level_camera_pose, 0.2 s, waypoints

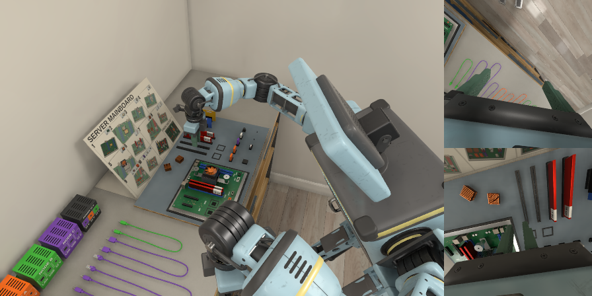R -102 851 927, 0 100 0, 33 0 95, 20. L 10 647 269, 0 100 0, 18 0 -98, 110. Base. Camera 947, 0 69 72, 100 0 0
R474713482500600500533500595020 L502662317500600500518500402110 B500500500

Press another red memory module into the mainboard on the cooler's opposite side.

R474714496500600500533500595020
